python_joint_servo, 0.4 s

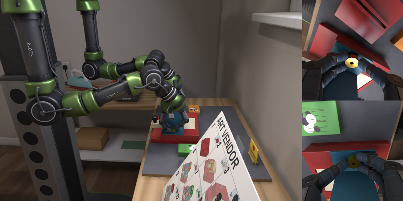R joints -17 -9 115 0 -65 -161, 456 -77 79, -1 22 -98, -100 -4 0, 13, tips 0 -16 143, 12 14 145, -12 15 146. L joints -21 -10 117 -22 -71 -127, 458 97 80, 10 -20 -97, 89 45 -1, 17, tips 0 18 144, 12 -16 146, -12 -17 146. Torso joints 730. Base. Camera 479 -817 506, -13 91 -39, 99 12 -5
right.servo_j([-0.291, -0.150, 2.011, 0.003, -1.137, -2.808])
right.gripper.move(0.013)
right.move_thumb(0.000, -0.016, 0.143)
right.move_index(0.012, 0.014, 0.145)
right.move_middle(-0.012, 0.015, 0.146)
left.servo_j([-0.360, -0.171, 2.033, -0.381, -1.244, -2.223])
left.gripper.move(0.017)
left.move_thumb(0.000, 0.018, 0.144)
left.move_index(0.012, -0.016, 0.146)
left.move_middle(-0.012, -0.017, 0.146)
torso.move(0.730)
base.move(0.000, 0.000, 0.000)

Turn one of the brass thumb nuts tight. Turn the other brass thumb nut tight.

right.servo_j([-0.436, -0.159, 2.022, -0.458, -1.290, -2.113])
right.gripper.move(0.000)
right.move_thumb(0.000, -0.014, 0.142)
right.move_index(0.012, 0.012, 0.144)
right.move_middle(-0.012, 0.013, 0.145)
left.servo_j([-0.214, -0.150, 2.012, 0.100, -1.141, -2.932])
left.gripper.move(0.001)
left.move_thumb(0.000, 0.016, 0.144)
left.move_index(0.012, -0.014, 0.145)
left.move_middle(-0.012, -0.015, 0.146)
